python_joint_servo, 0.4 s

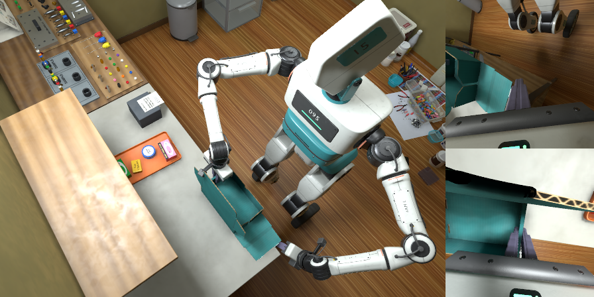R joints 91 28 -104 94 -90 76 -114, 471 -112 838, 0 0 -100, 0 -100 0, 8. L joints 72 67 -100 95 -62 51 -145, 421 246 773, 0 -57 -82, -42 74 -52, 0. Torso joints 342. Base. Camera 807 281 2120, -31 -34 -89, -80 60 4
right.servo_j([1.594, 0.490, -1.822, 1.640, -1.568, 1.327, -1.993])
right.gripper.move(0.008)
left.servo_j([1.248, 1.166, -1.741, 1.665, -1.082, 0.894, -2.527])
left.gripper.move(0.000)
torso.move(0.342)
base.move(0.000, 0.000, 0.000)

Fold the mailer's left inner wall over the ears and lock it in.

right.servo_j([1.594, 0.490, -1.822, 1.641, -1.569, 1.327, -1.992])
right.gripper.move(0.000)
left.servo_j([1.285, 1.192, -1.725, 1.707, -1.094, 0.929, -2.483])
